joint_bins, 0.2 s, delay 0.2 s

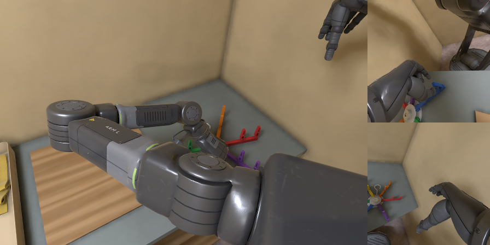R joints 126 9 -83 84 -92 97 -106, 435 45 505, -1 0 -100, 100 0 -1, 96, tips 15 -12 123, 21 106 124, 4 106 125, -13 107 122, -28 104 102. L joints 60 77 -81 121 107 -55 -65, 286 241 99, 0 0 -100, 10 99 0, 15, tips 15 -26 124, 15 -68 125, 7 -44 75, -10 -40 66, -22 -40 59. Torso joints 387. Base. Camera -176 200 741, 69 21 -69, 33 -94 4

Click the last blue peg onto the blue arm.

128 128 128 128 128 128 128 255 128 128 128 128 128 128 128 128 128 128 128 128 128 128 128 121 124 125 122 125 134 123 40 128 128 128 128 128 128 128 128 128 128 128 128 128 128 128 128 128 128 128
